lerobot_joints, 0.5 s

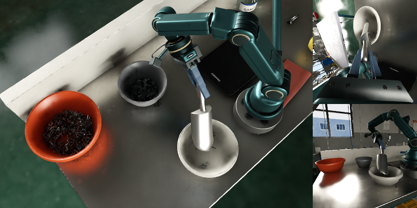R joints 10 29 80 25 107 133, 190 23 168, -49 49 -72, 40 -61 -69, 20. Camera 263 419 936, 7 -41 -91, -100 -9 -3
{"j1.pos": 10.2, "j2.pos": 29.0, "j3.pos": 80.1, "j4.pos": 24.7, "j5.pos": 107.5, "j6.pos": 133.2, "grip.pos": 26}

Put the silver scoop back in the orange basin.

{"j1.pos": 6.1, "j2.pos": 25.5, "j3.pos": 76.0, "j4.pos": 19.8, "j5.pos": 106.6, "j6.pos": 101.9, "grip.pos": 0}
